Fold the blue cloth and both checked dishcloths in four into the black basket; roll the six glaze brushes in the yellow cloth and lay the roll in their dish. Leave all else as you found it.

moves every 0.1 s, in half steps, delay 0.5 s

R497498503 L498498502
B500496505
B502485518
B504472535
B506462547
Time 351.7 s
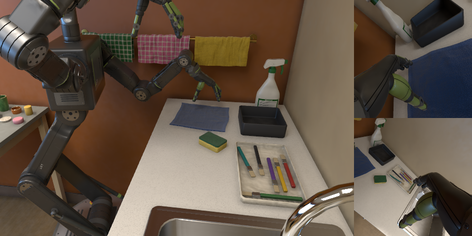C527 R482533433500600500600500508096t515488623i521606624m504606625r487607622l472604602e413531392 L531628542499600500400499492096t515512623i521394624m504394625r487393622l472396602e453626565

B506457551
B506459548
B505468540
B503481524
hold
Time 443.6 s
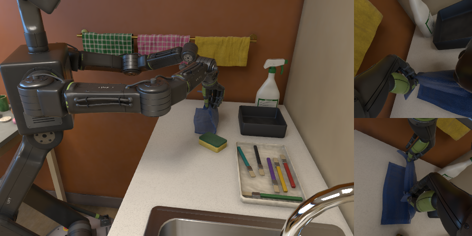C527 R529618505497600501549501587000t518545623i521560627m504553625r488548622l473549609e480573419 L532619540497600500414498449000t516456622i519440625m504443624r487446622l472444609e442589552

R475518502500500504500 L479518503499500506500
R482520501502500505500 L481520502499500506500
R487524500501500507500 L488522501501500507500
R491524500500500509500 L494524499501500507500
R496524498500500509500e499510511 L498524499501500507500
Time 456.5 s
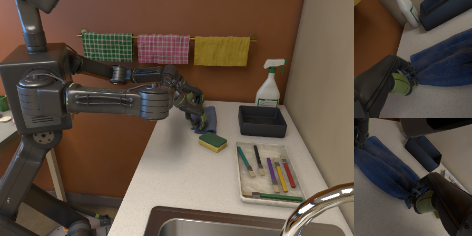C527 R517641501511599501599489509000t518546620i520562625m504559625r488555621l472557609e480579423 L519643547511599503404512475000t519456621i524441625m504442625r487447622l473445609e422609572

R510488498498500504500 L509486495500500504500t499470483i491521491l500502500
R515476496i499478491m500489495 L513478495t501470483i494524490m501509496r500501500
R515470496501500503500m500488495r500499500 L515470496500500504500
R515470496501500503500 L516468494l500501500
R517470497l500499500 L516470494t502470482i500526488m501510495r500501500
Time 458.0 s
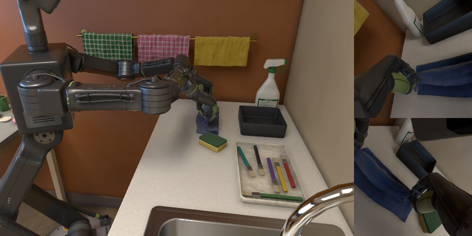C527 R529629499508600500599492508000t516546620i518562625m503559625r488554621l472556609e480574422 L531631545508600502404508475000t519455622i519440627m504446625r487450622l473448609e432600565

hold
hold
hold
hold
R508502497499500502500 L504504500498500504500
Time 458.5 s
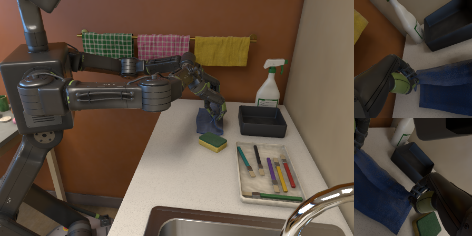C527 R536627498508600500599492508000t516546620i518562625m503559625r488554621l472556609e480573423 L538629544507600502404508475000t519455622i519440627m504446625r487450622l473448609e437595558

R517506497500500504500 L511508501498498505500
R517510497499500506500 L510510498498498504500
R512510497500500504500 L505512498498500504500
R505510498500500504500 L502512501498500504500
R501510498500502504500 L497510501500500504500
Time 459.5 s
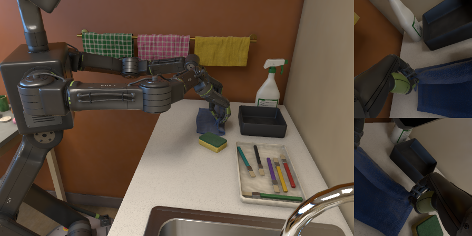C527 R540630498503600500600497508000t516546620i518562625m503559625r488554621l472556609e480575426 L540633545503600501403503474000t519455622i519440627m504446625r487450622l473448609e440593553

hold
hold
L496496498499500502500
hold
hold
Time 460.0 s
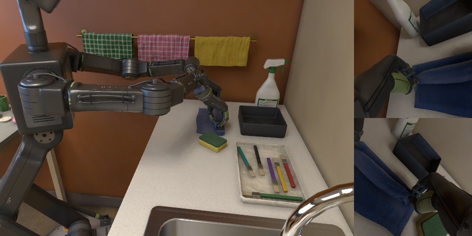C527 R538635498500600500600500508000t516546620i518562625m503559625r488554621l472556609e480577426 L539637545500600500403500474000t519455622i519440627m504446625r487450622l473448609e440595553

hold
hold
L496498500
hold
hold
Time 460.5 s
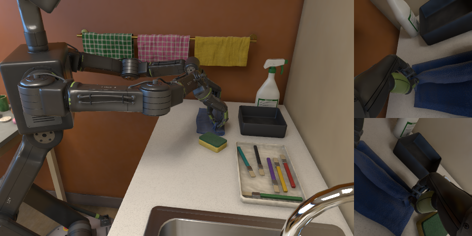C527 R538635498500600500600500508000t516546620i518562625m503559625r488554621l472556609e480577426 L538637545499600500403499474000t519455622i519440627m504446625r487450622l473448609e440594553

hold
R491496500 L494496499
R485494500 L491494500501500498500
R485494500 L489494499
R484494501500498500500 L491494500
R484494501 L491494500
R485494500
R489496499 L494496499
hold
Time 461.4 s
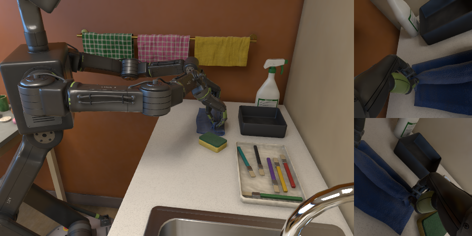C527 R536634498500600500600500508000t516546620i518562625m503559625r488554621l472556609e480577425 L538636545500600500403500474000t519455622i519440627m504446625r487450622l473448609e439595554

hold
hold
Rt503525486 Lt501471483m501509495
Rt502513493i502487495m501496497r500505501l500505501 Lt499483491i501516493m500502497r500493500l498494501
Rt499491501i502501499m501506499r500513501l499511501 Lt497507500i502499498m500490500r499482501l498487501
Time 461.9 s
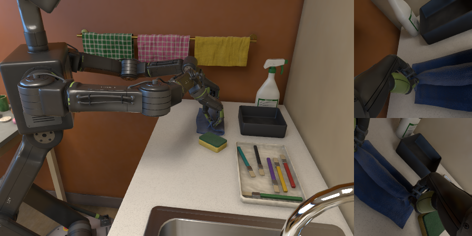C527 R533634498500600500600500509000t516546620i518562625m503559625r488554621l472556609e480576424 L536636545500600500403500474000t519455622i519440627m504446625r487450622l473448609e438596556

Rt498477504i502510500m501513500r500516500l500514500 Lt496523502i501489499m500487500r500480500l500483500
Rt498474504i501511500m501513500l499513500 Lt495526503i500488499m501484501r501487499l501487500
Rm500508501r500508499l501509499 Lt497520502i500488500m501487501r501492499l501492500
Rt500493500r500504500 Lt499507500i500496500m500494500l500493499
Rt500499500 Lt501500500m500499500
Rt500501500 Lt501498500m500502500
Li500501500
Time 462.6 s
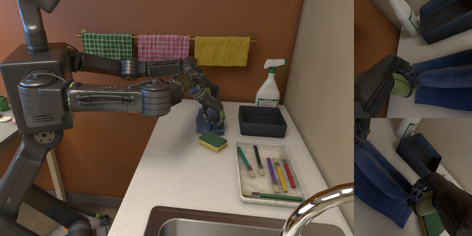C527 R533634498500600500600500509021t515532623i521567625m504568625r487568622l472568610e480576424 L536636545500600500403500474019t516468623i521434625m504435625r487432622l472433610e438596556

Ri500499500
hold
hold
R492476498501498498500e501484498 L492478498501500498500e504498495
R486456498501496498500e502474492 L487458500e498486514
R484454497500494500500e501476489 L482452501e502484514
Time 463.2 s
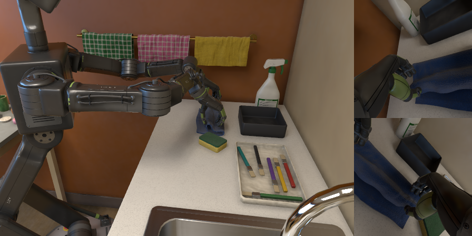C527 R533634498500600500600500509037t515521624i521573625m504573625r487573622l472575609e480576424 L536636545500600500403500474036t515479624i521428625m504428625r488427622l472425609e438596556

R485462495500490500500 L480458500e500484513
R492462494501482498500 L482458496
R493470492500476500500 L480462495
R493472492500474500500 L477464492500498500500
R491470491500474500500 L476464491
R491472487500474500500 L472464489500498500500
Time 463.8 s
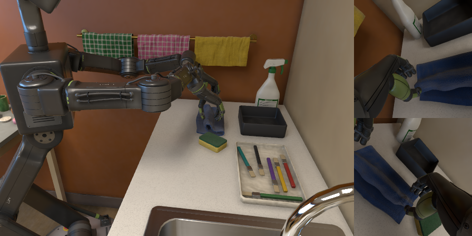C527 R531627498500600500599500511036t515521624i521572625m504573625r487573622l472575609e480572422 L535629545501600500403501474036t515479624i521428625m504428625r488427622l472425609e437595558

R491474485500474500500 L471466487500498500500
R491478485500474500500 L472468485500498500500
R492480483500474500500 L470470484499498502500
R495482482500474500500 L467474481499498502500
R493484481500474500500 L463474479500498500500
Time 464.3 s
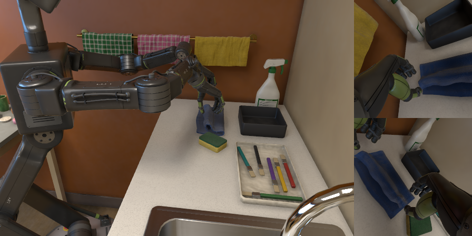C527 R529618496501600500594499535036t515521624i521572625m504573625r487573622l472575609e480569415 L529618543501600500404501473036t515479624i521428625m504428625r488427622l472425609e436592563

R492490479500474500500 L462478478500498500500
R494492480500476500500 L463480481500498500500
R497496488500486500500 L477488487
L491494496
hold
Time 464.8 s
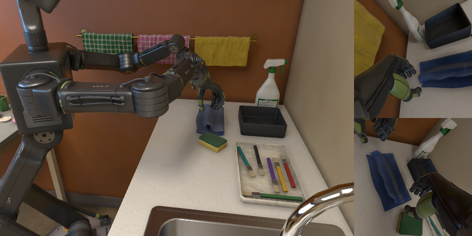C527 R528613491501600500582499557036t515521624i521572625m504573625r487573622l472575609e478568406 L521610539501600500404501471036t515479624i521428625m504428625r488427622l472425609e435591565

hold
R496498500500500500500
hold
L493508497501500498500
L484526493502502496500
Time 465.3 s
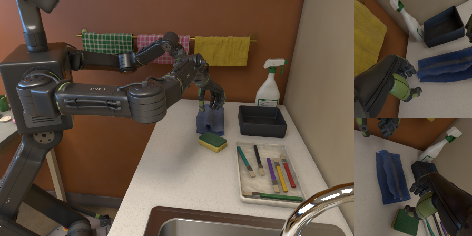C527 R527612488501600500574499568036t515521624i521572625m504573625r487573622l472575609e477569401 L515607535501600501405501470036t515479624i521428625m504428625r488427622l472425609e434592567

L477540492502502492500
L475544493502502492500
L476544491502504492500
L477542492502504492500e475530517
Re500494504 L477542492502502492500e475528515
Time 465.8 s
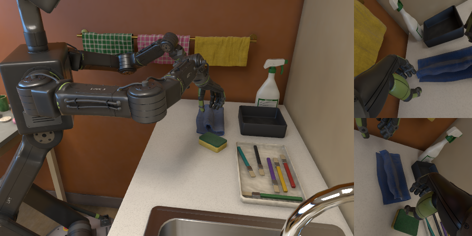C527 R527612488501600500574499568036t515521624i521572625m504573625r487573622l472575609e477569401 L514609535502600501405502470036t515479624i521428625m504428625r488427622l472425609e433592567

L476544491503502493500e474528513
R497496501 L480532491502502495500e479524508
L490514498500502496500
hold
hold
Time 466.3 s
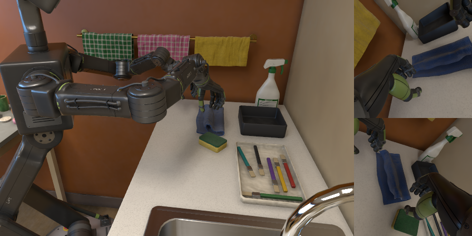C527 R527612488501600500574500568036t515521624i521572625m504573625r487573622l472575609e477569401 L508621532509600502404510473036t515479624i521428625m504428625r488427622l472425609e427602571

L498496499
hold
hold
hold
L500498500
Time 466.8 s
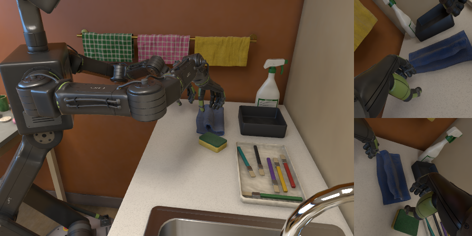C527 R527612488501600500574500568036t515521624i521572625m504573625r487573622l472575609e477568401 L506627531513599503404514475036t515479624i521428625m504428625r488427622l472425609e422607573

hold
R498498499
hold
hold
Le500518485
Le500538471
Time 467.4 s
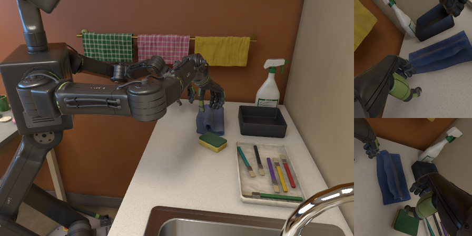C527 R527612488501600500574499568036t515521624i521572625m504573625r487573622l472575609e477568401 L506627531513599503404514475036t515479624i521428625m504428625r488427622l472425609e422607573

L497498501e500546462
L497498501e499546460
Le499538460
hold
L497498501
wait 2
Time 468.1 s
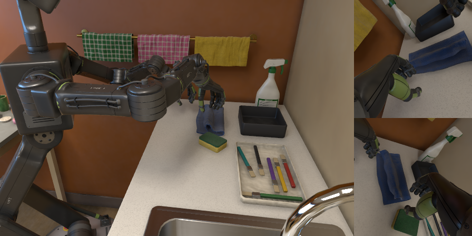C527 R527612488501600500574500568036t515521624i521572625m504573625r487573622l472575609e477568401 L506627531513599503404514475036t515479624i521428625m504428625r488427622l472425609e422613568

hold
R496498498 L496498498
R492498494 L494498495 B502500502
R487498490500502500500 L491498491 B505499504
R486498487 L490498489500502500500 B507499505
R484498482500502500500 L488500483 B509499506
R479498479500504500500 L483500481500504500500 B511499508
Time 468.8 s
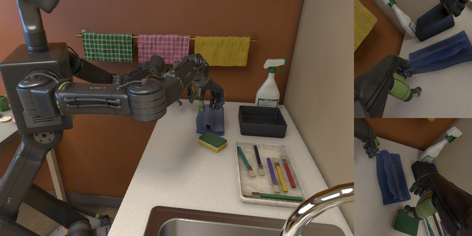C527 R527612488501600500574500568036t515521624i521572625m504573625r487573622l472575609e477568401 L506627531513599503404514475036t515479624i521428625m504428625r488427622l472425609e421618563

R475496477500504500500 L479498479500504500500 B513499510
R473496474500504500500 L479498479500504500500 B514499511
R471496472500504500500 L478498476500504500500 B515498511
R470498471500504500500 L477498475500504500500 B515498511
R470498471500504500500 L477498475500504500500 B515499511
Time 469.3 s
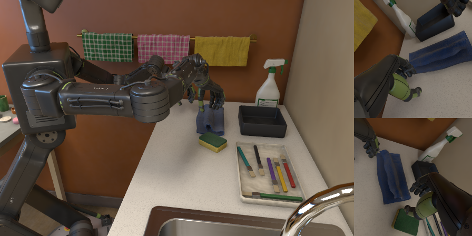C527 R526612488501600500573499568036t515521624i521572625m504573625r487573622l472575609e480568399 L506627531513599503404514474036t515479624i521428625m504428625r488427622l472425609e423619564

R471498473500504500500 L476498476500504500500 B514499510
R472496476499504502500 L477498479500504500500 B513498510
R474496477499504502500 L481498480500504500500 B512499509
R477498480 L483496481500504500500 B511499508
R481498485498502499500 L486498485 B509499507
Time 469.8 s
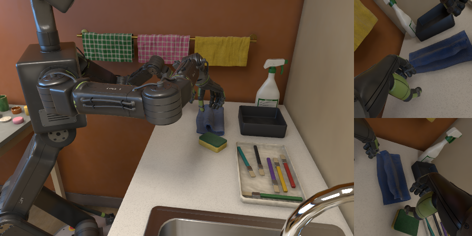C527 R527612488501600501573499568036t515521624i521572625m504573625r487573622l472575609e488568397 L506627531514599503404514474036t515479624i521428625m504428625r488427622l472425609e426621566

R486498488498502499500 L488498489499502502500 B507499505
R489498491500502500500 L491498492 B505500503
hold
hold
hold
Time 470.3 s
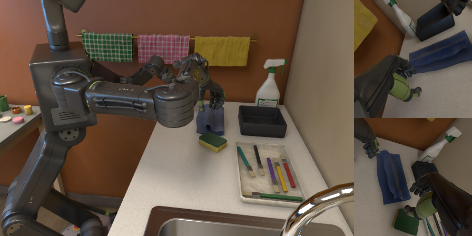C527 R526612488500600501573500568036t515521624i521572625m504573625r487573622l472575609e495568395 L506627531514599504404514474036t515479624i521428625m504428625r488427622l472425609e428623568

R505498519500488500500t500491501i500509501m500509500r500509500l500509500
R515502537500478500500t500490501i500511501m500510500r500510500l501508500
R518506545500474500500t500492500i500509500
R516508544500472500500l500503500
R513510540500472500500l499503500
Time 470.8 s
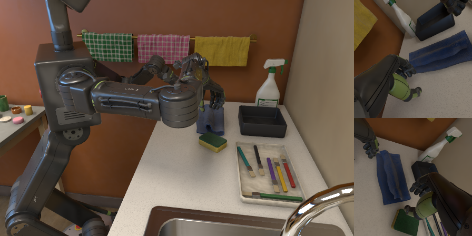C527 R527612488500600500573500568036t515521624i521572625m504573625r487573622l472575609e497568395 L506627531513599503404513474036t515479624i521428625m504428625r488427622l472425609e430623568

R513510538501474498500
R511512537501474498500l500501500
R509516536500474500500
R508518537500474500500
R509518536500474500500
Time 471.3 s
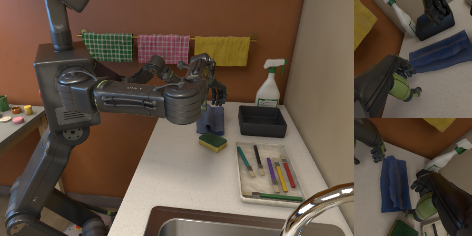C527 R530614497500600500559500581056t515511625i521583626m504583626r487583622l473583609e500570402 L506627531513599503404513474036t515479624i521428625m504428625r488427622l472425609e430623568

R507520535500476500500
R507522535501480498500
R507528532501484498500
R505532531500484500500
R503536530500482500500
